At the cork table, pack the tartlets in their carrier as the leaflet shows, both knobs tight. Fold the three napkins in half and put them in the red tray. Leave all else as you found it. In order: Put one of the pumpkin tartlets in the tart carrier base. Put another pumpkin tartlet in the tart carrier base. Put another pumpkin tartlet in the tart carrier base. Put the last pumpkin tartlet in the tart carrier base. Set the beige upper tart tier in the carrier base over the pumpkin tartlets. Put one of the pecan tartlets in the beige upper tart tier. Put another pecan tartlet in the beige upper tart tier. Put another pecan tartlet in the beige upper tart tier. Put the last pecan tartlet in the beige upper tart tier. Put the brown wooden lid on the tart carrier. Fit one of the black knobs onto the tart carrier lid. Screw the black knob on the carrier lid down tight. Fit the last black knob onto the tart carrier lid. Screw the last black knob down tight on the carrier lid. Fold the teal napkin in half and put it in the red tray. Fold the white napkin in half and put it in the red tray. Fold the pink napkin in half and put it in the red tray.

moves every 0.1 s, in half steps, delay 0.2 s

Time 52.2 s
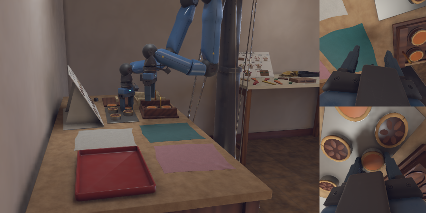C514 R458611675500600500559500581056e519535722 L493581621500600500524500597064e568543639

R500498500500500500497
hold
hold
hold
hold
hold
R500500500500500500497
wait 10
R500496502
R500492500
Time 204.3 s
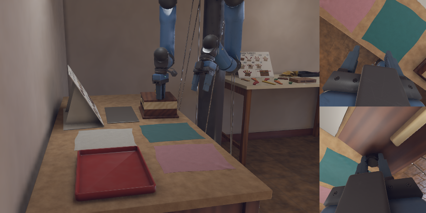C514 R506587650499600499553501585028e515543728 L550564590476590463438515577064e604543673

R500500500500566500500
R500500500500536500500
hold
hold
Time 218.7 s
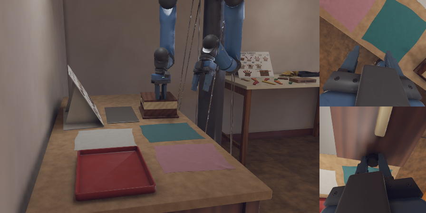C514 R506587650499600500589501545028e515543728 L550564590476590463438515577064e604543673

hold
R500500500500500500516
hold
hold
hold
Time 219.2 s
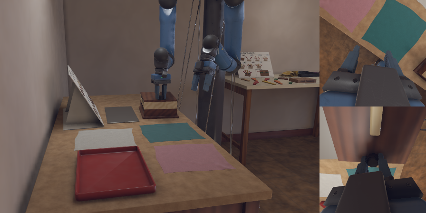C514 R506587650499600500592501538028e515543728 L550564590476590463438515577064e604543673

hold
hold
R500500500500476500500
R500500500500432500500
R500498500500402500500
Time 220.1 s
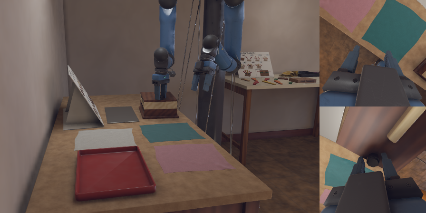C514 R506587649499600499551501586044e515543728 L550564590476590463438515577064e604543673

R500498500501392501500
R500498500500392500500
R500500500500392500500
R500500500500394500500
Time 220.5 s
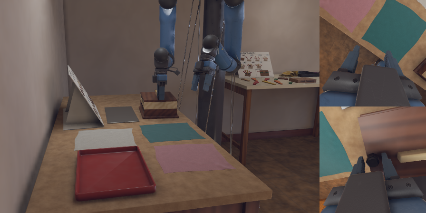C514 R506587650499600499472501596044e515543728 L550564590476590463438515577064e604543673

R500500500500394500500
R500500500499392501500
R500500500499392501500
R500498500501394501500
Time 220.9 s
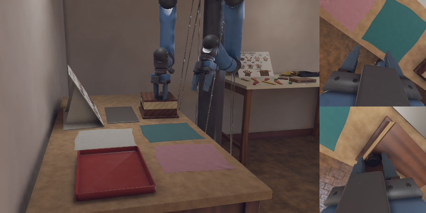C514 R506587650500600499411501546044e515543728 L550564590476590463438515577064e604543673

R501498499501404501500
R501500499500442500500
R501500501500480500500
R500500503
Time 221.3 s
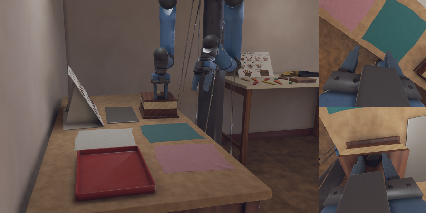C514 R506587649501600499405500470044e515543728 L550564590476590463438515577064e604543673

R499500501
hold
hold
R500500500500500500493
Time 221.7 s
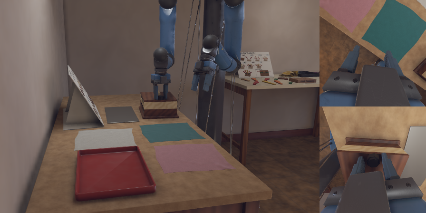C514 R506587650501600499408500461044e515543728 L550564590476590463438515577064e604543673

hold
hold
R500498500500500500493
hold
R500500500500500500493
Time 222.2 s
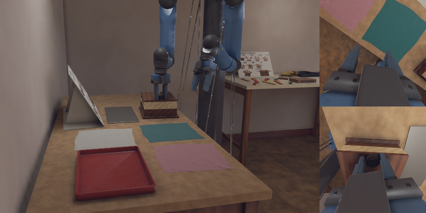C514 R506587650501600499408500461032e515543728 L550564590476590463438515577064e604543673

hold
hold
R500500500500500500493
hold
R500500500500500500504
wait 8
R500500500500508500500
R500500500500536500500
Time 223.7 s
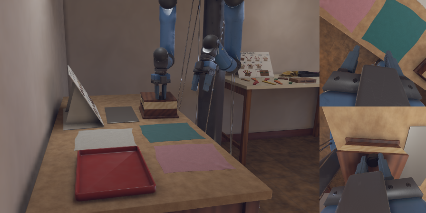C514 R506587650501600499408500461028e515543728 L550564590476590463438515577064e604543673

R500500500500564500500
R500500500500578500500
R500500500499580499500
R500500500499578499500
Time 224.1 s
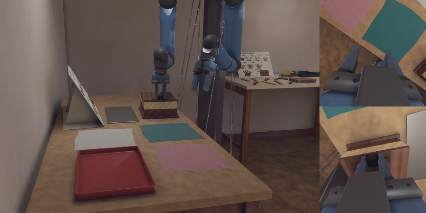C514 R506587650500600499400500494028e515543728 L550564590476590463438515577064e604543673

R500500500500578500500
R500500500500578500500
R500500500499578499500
R500500500499580499500
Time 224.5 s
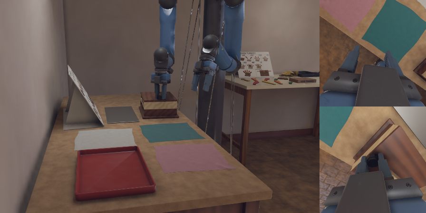C514 R506587650500600499414500551028e515543728 L550564590476590463438515577064e604543673

R500500500499580499500
R500500500499578499500
R500500500500578497500
R500500500500500500500
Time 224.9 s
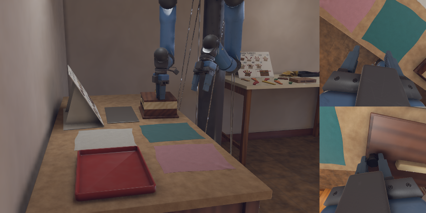C514 R506587650499600499458501591028e515543728 L550564590476590463438515577064e604543673

R500500500499466501504
R500500500499486501500
R500500500500498500504
hold
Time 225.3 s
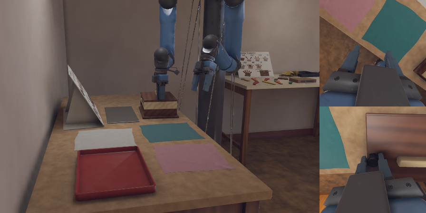C514 R506587650499600499465501594029e515543728 L550564590476590463438515577064e604543673

R500500500500500500516
hold
hold
hold
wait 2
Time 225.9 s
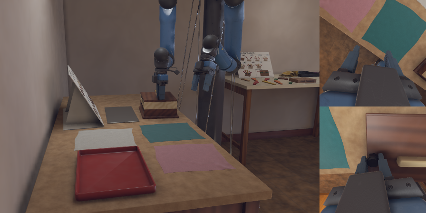C514 R506587650499600499465501594036e515543728 L550564590476590463438515577064e604543673

hold
R500498500500490500500
R500498500500450500500
R500500500500408500500
R500500500500392500500
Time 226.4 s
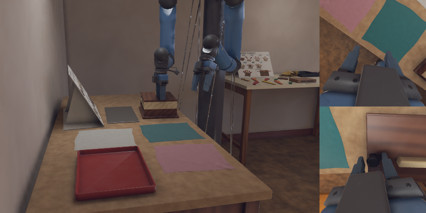C514 R506587650499600499462501593044e515543728 L550564590476590463438515577064e604543673

R500500500500390500500
R501500501499400501500
R501500501499440501500
hold
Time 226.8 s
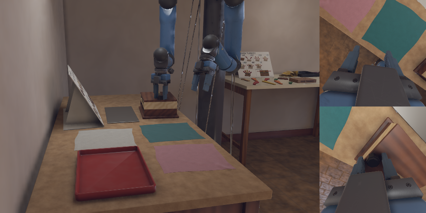C514 R506587650500600498409501541044e515543729 L550564590476590463438515577064e604543673

hold
hold
R500500497
hold
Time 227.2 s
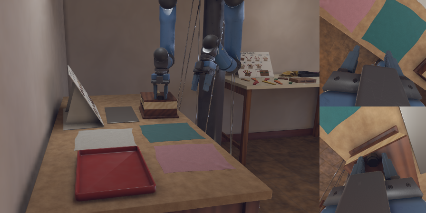C514 R506587650500600498401500516044e515543729 L550564590476590463438515577064e604543673

R500498500
hold
R500500500500500500493
R500500500
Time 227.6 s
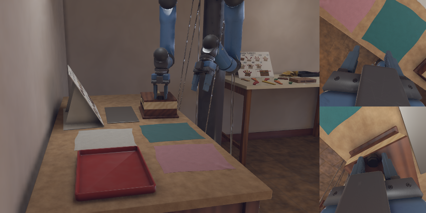C514 R506587649500600498401500516044e515543729 L550564590476590463438515577064e604543673

hold
R500500500500500500493
hold
R500500500500500500493
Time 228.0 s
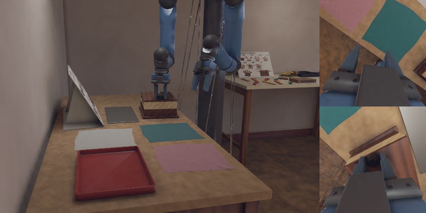C514 R506587649500600498401500516033e515543729 L550564590476590463438515577064e604543673

hold
R501498501
hold
R501498501500500500493
R501498501500500500504
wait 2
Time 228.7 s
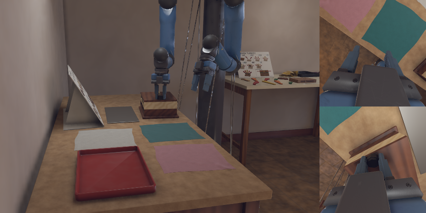C514 R506587649500600498401500516030e515543729 L550564590476590463438515577064e604543673

R500498500
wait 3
R500498500500502500500
R500498500500510500500
R500498500500518500500
R500498500500522500500
R500498500500522500500
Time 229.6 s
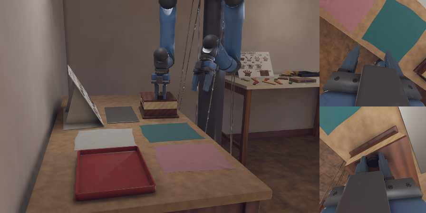C514 R506587649500600498402500519030e515543729 L550564590476590463438515577064e604543673

R500500500500522500500
R500500500500522500500
R501500501501522499500
R501500501501522499504
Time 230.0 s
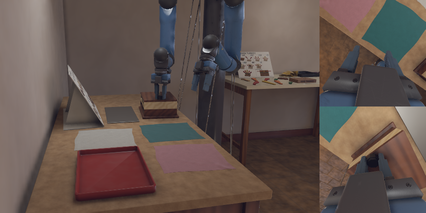C514 R506587649499600498406500535029e515543729 L550564590476590463438515577064e604543673

R500500500500520500500
R501500501500522500500
R501500501499524499500
R500498500499522499500
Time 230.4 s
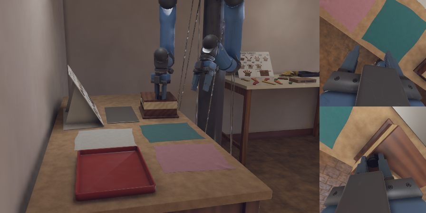C514 R506587649499600499413500549029e515543728 L550564590476590463438515577064e604543673

R500498500500516500500
R499498499500510500500
R499498499500508500500
R500500500500500500500
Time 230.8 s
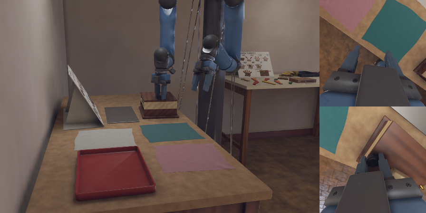C514 R506587650499600498421500561030e515543729 L550564590476590463438515577064e604543673

hold
hold
hold
hold
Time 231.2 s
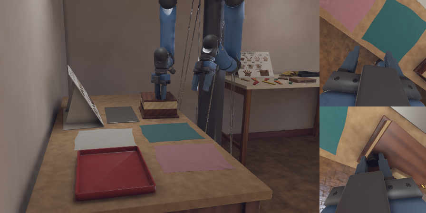C514 R506587649499600498422500562030e515543728 L550564590476590463438515577064e604543673

R500500500500500500514
hold
hold
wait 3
R500498500500492500500
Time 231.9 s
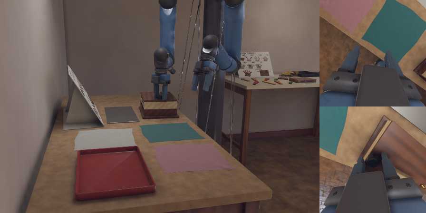C514 R506587649499600498422500562044e515543728 L550564590476590463438515577064e604543673

R500498500500458500500
R501500501500424500500
R501500501500420500500
R500500500500450500500
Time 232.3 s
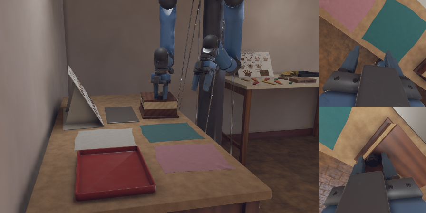C514 R506587649500600498410500544044e515543728 L550564590476590463438515577064e604543673

hold
hold
hold
hold
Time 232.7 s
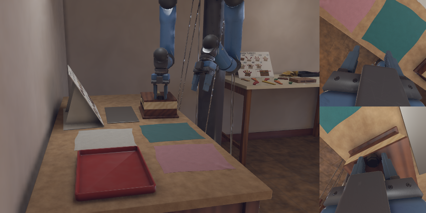C514 R506587649500600498401500514044e515543728 L550564590476590463438515577064e604543673

R501498501500500500460
R501500501500500500460
R500500500500500500460
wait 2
R500500500500500500467
hold
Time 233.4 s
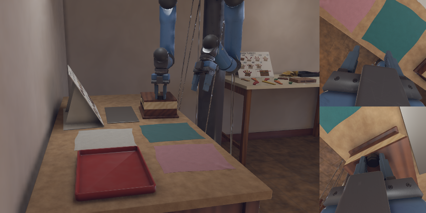C514 R506587649500600498401500514031e515543729 L550564590476590463438515577064e604543673

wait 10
R500500500500502500500
R500500500500510500500
R500500500500520500500
R500500500500522500500
R501500501500522500500
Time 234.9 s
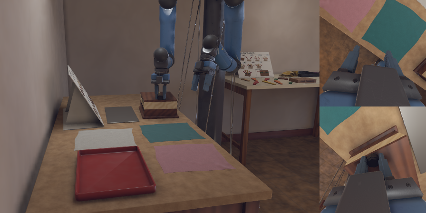C514 R506587649500600498402500519030e515543728 L550564590476590463438515577064e604543673

R501500501500522500500
R500500500500522500500
R500500500500522500500
R500500500500522500500
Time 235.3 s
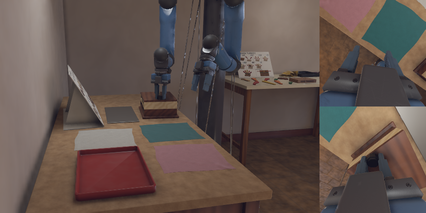C514 R506587650499600498406500535029e515543729 L550564590476590463438515577064e604543673

R500500500500522500500
R500500500500522500500
R500500500500520500500
R500500500500516500500
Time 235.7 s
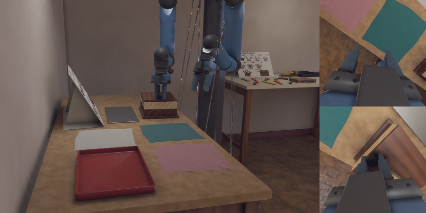C514 R506587650499600499413500549028e515543729 L550564590476590463438515577064e604543673

R500500500500512500500
R500500500500500500500
R500500500500496500500
hold
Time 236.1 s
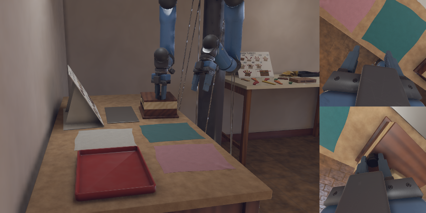C514 R506587650499600499417500556028e515543728 L550564590476590463438515577064e604543673

hold
hold
R500500500500498500516
hold
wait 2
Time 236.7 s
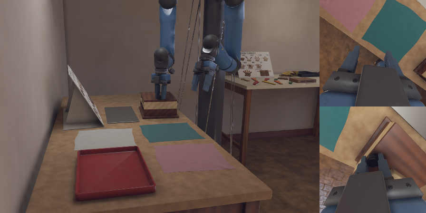C514 R506587650499600499416500555030e515543728 L550564590476590463438515577064e604543673

hold
hold
R500488500
R499474501
R495466506500500500503
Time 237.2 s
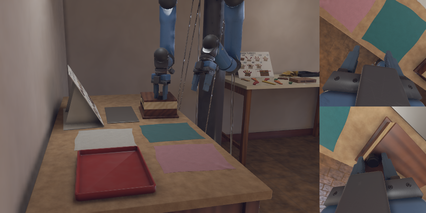C514 R506587650499600499416500554044e515543728 L550564590476590463438515577064e604543673

R488466513
R474476525
R462488536
R451496545500508500500
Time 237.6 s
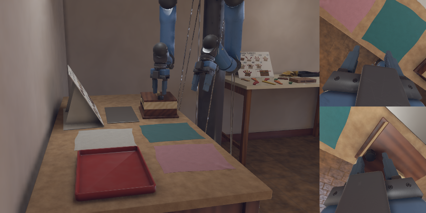C514 R504580651499600498416500554047e515543728 L550564590476590463438515577064e604543673

R446498551500516500500
R439500555500520500500
R432500560501524501500
R431500564501528501500
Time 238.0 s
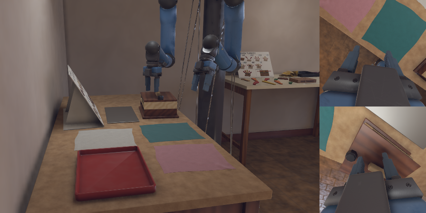C514 R493579661499600498420501561047e516543735 L550564590476590463438515577064e604543673

R431500564500528500500
R428500564500528500500
R426500566501528501500
R428500564501528501500
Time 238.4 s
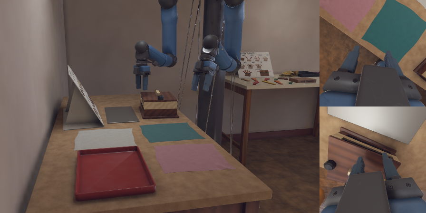C514 R477579675500600498434501575047e520543740 L550564590476590463438515577064e604543673

R428500564501528501500
R426500566501528501500
R426500566501528501500
R426500566503528500500
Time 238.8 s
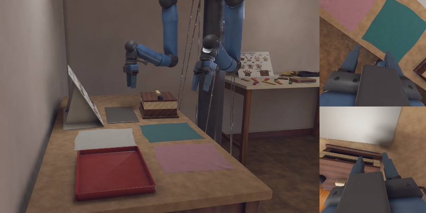C514 R463579688500600498449501586047e522543739 L550564590476590463438515577064e604543673

R426500566503528500500
R428500564501528501500
R426500566501528501500
R424498563501528501500
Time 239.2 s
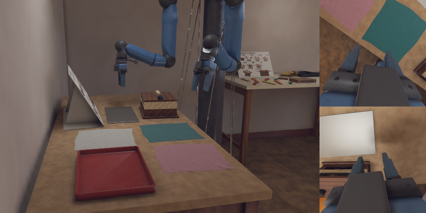C514 R446579704500600499471501596047e517543734 L550564590476590463438515577064e604543673

R422496559501528501500
R419492553501528501500
R416490548501528499500
R414488546501528499500
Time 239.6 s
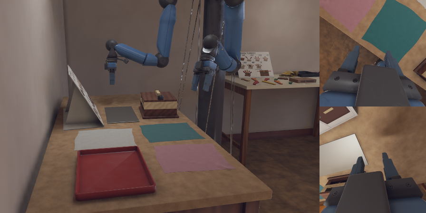C514 R429579717499600499492501600047e507543732 L550564590476590463438515577064e604543673

R414488546501528501500
R417486543501528501500
R420484540500526500500
R425482534500522500500
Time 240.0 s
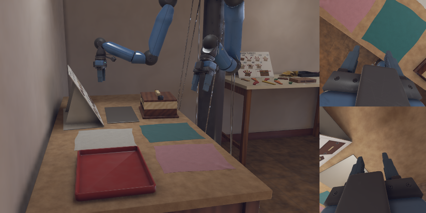C514 R410577727500600500514500599047e489539732 L550564590476590463438515577064e604543673

R430482529501518501500
R437484524
R444486522
R453486519
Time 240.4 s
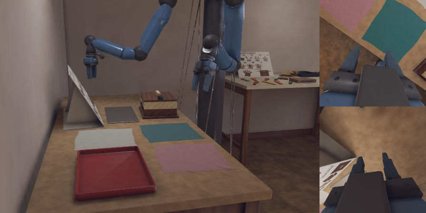C514 R394573734501600500529500596047e473533734 L550564590476590463438515577064e604543673

R460488517
R468490514
R475492510
R486496506
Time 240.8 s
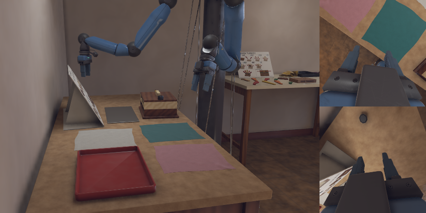C514 R384570738500600500529500596047e463527735 L550564590476590463438515577064e604543673

R496498502
hold
hold
hold
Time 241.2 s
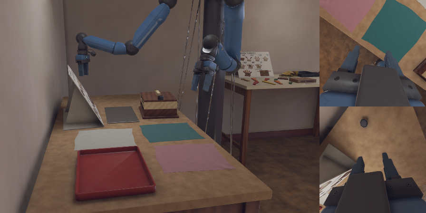C514 R381570739500600500529500596047e460524736 L550564590476590463438515577064e604543673

R500508500e500508500 L500506500e500508500
R500520500e500522500 L500520500e500520500
R500534500e500534500 L500534500e500534500
R500544500e501542501 L500546500e501540501
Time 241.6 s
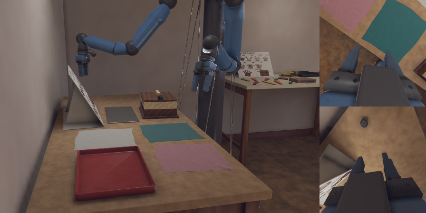C514 R381571739500600500529500596047e460525736 L550565590476590463438515577064e604543673

R500552500e501544501 L500552500e502542504
R500548500e501542501 L500548500e503542503
R501542501e501542501 L500542500e500540500
R501538501e500540500 L500538500e500540500
